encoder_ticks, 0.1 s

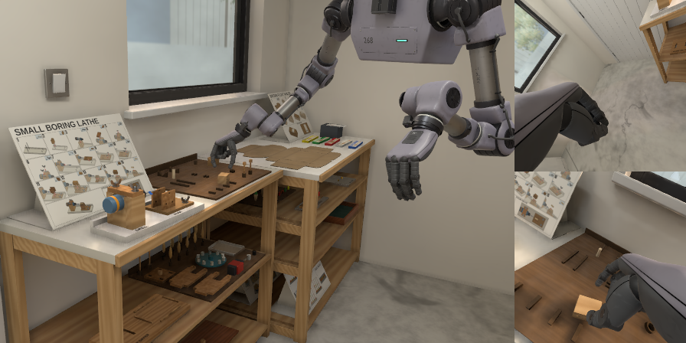R joints -40 44 97 -6 -34 100, 284 -547 75, 18 15 -97, 59 -81 -2, 28, tips 15 16 124, 23 76 126, 5 43 74, -11 40 66, -27 38 59. L joints -20 10 135 0 -80 0, 345 321 213, -3 16 -99, -100 5 4, 0, tips 14 -41 123, 21 -51 125, 5 -50 125, -11 -51 122, -29 -52 109. Torso joints 787. Base. Camera 1154 927 493, -55 -79 -25, -83 56 4
1594,2553,3147,1976,1658,3181,28,15,16,124,23,76,126,5,43,74,-11,40,66,-27,38,59,1821,2165,3586,2052,1135,2052,0,14,-41,123,21,-51,125,5,-50,125,-11,-51,122,-29,-52,109,787,0,0,2048

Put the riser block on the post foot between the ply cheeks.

1543,2581,3100,1921,1746,3278,28,15,16,124,23,76,126,5,44,74,-11,40,67,-27,37,59,1821,2163,3586,2050,1135,2051,0,15,-43,123,21,-48,124,5,-49,125,-11,-51,122,-29,-52,109,787,0,0,2048
